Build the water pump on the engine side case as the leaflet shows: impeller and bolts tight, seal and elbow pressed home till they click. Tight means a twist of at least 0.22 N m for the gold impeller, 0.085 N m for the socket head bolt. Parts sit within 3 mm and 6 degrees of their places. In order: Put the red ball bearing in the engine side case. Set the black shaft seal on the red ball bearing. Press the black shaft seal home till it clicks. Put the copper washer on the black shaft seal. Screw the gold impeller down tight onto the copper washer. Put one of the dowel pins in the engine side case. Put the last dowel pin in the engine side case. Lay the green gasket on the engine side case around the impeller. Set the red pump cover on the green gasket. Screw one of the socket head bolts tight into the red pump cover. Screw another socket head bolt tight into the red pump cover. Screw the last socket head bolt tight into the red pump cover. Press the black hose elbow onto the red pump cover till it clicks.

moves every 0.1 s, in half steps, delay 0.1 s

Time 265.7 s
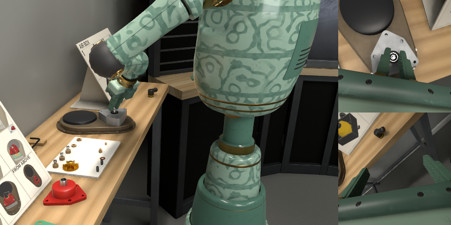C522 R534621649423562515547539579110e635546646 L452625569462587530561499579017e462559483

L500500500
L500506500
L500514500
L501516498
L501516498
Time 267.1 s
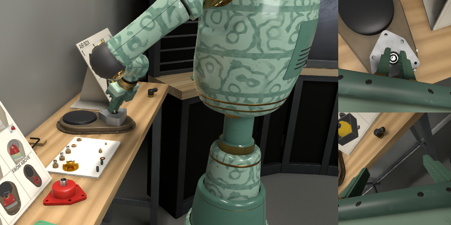C522 R534621649423562515547539579110e635546647 L451626569460586531561499579017e462560483

L500500500
hold
hold
hold
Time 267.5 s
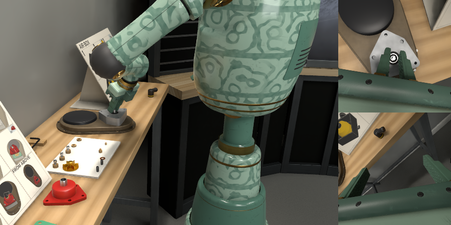C522 R534621649423562515547539579110e635546646 L451626569460586531561499579017e462560483

L500500500500500500517
hold
hold
hold
L501496498
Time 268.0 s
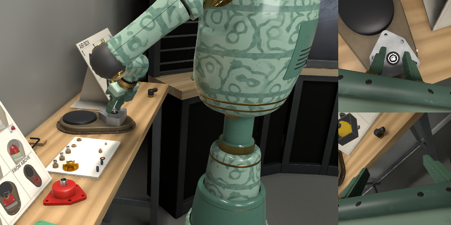C522 R534621649423562515547539579110e635546646 L451627569461586531561499579034e462560483

L502480492498500496500
L502466480496496495486
L502466457495484493500
L501476436493472489500
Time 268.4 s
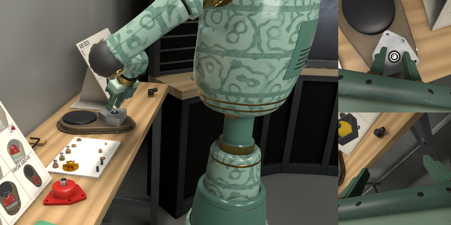C522 R534621649423562515547539579110e635546646 L452622566462588529559499581020e461557480

L502488425492468486500
L502498422491466483500
L500504421491464483500
L500504421493464484500
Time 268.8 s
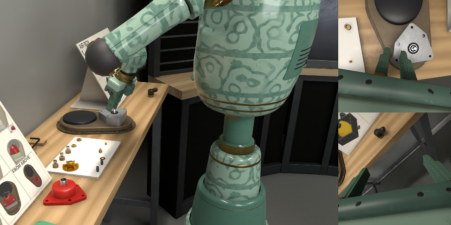C522 R534621649423562515547539579110e635546646 L452620551466593516539499592020e461554471

L502504422495466485500
L503506420496466484500
L503506420497464482500
L502504422497464482500
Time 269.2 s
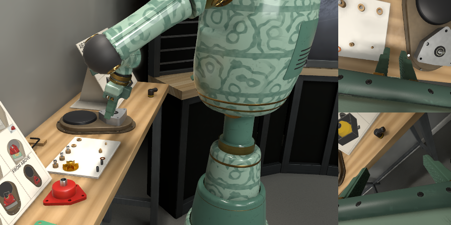C522 R534621649423562515547539579110e635546646 L453621535475597505515498599020e463549460

L502504422498466483500
L500504421498466483500
L501506419500466484500
L502508422501466482500
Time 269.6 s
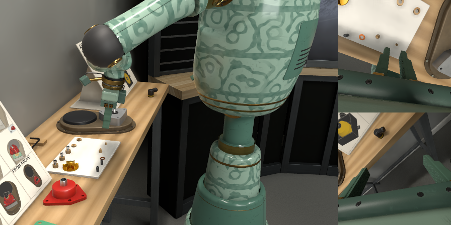C522 R534621649423562515547539579110e635546646 L453622518487599500489499599020e465541449

L502514425503466483500
L500520428505468484500
L501528447503476488500
L502532469501486494500
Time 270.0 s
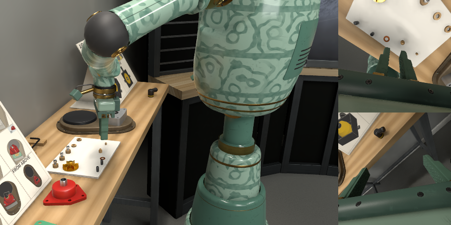C522 R534621649423562515547539579110e635546646 L453626503498600501466499594020e469534441

L502522489
hold
L500500500500500500500
hold
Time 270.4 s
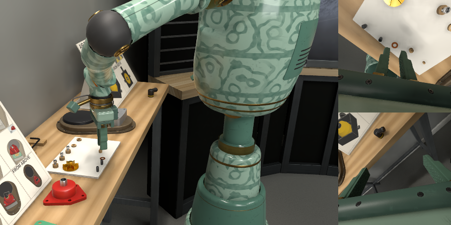C522 R534621649423562515547539579110e635546646 L454630501500600501462499593020e469535441

L498504499
L500522500
L500542500
L500546500
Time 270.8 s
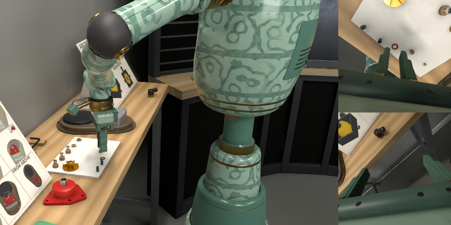C522 R534621649423562515547539579110e635546646 L454634500500600501462499593020e469538443

L500538500
L500522500
L500510500
L500504500
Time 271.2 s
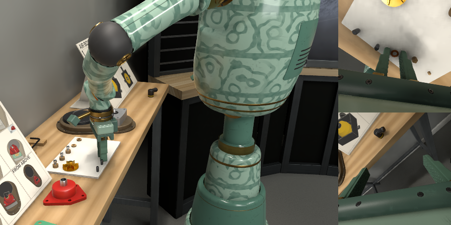C522 R534621649423562515547539579110e635546646 L453639500500600501462499593020e470541444

hold
hold
L500502500500500500496
hold
hold
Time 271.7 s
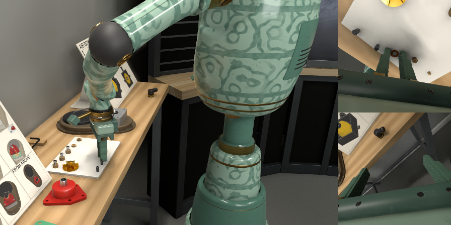C522 R534621649423562515547539579110e635546646 L453639500500600501462499593016e470541444

hold
L502502501500500500497
hold
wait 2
L500474500
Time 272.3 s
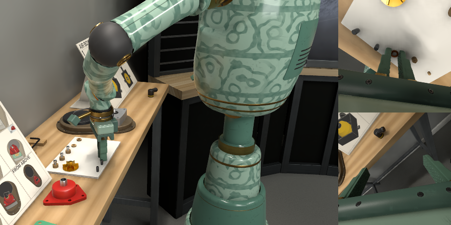C522 R534621649423562515547539579110e635546646 L453639501500600500462499593015e470541444

L501444503501498498500
L500426512500486500500
L501426526500472500500
L501440549500466500500
